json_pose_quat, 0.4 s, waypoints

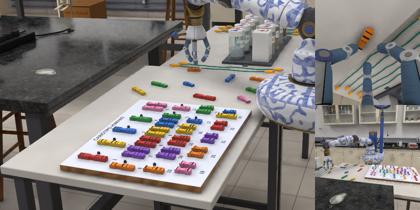R 580 -367 897, -1 -1 -100, 20 -98 1, 41, tips 0 -28 146, 25 14 147, -25 14 147. Base. Camera -128 1631 1506, 38 -85 -35, -92 -39 -5
{"arm": {"position": [0.580, -0.367, 0.897], "rotation": [0.004, 0.995, 0.100, -0.003], "gripper": 0.041, "thumb": [0.000, -0.028, 0.146], "index": [0.025, 0.014, 0.147], "middle": [-0.025, 0.014, 0.147]}, "base": [0.000, 0.000, 0.000]}

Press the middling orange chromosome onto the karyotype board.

{"arm": {"position": [0.578, -0.364, 0.891], "rotation": [0.005, 0.995, 0.096, -0.003], "gripper": 0.040, "middle": [-0.024, 0.014, 0.147]}}
